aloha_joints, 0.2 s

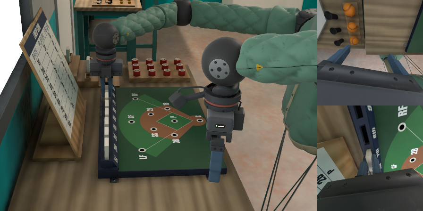R joints 87 27 -86 96 -93 92 -35, 791 -4 895, 0 0 -100, -97 -24 0, 12. L joints 34 125 -33 130 116 -76 17, 419 592 1062, 0 0 -100, 0 -100 0, 110. Torso joints 564. Base. Camera 457 1313 1538, 10 -89 -45, -99 -13 4
[0.589, 2.181, -0.579, 2.261, 2.022, -1.332, 0.294, 1.00, 1.514, 0.479, -1.506, 1.679, -1.623, 1.608, -0.612, 0.11, 0.564, 0.000, 0.000, 0.000]

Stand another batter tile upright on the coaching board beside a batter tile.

[0.589, 2.181, -0.579, 2.261, 2.022, -1.332, 0.294, 1.00, 1.514, 0.479, -1.506, 1.679, -1.624, 1.608, -0.612, 0.30, 0.564, 0.000, 0.000, 0.000]
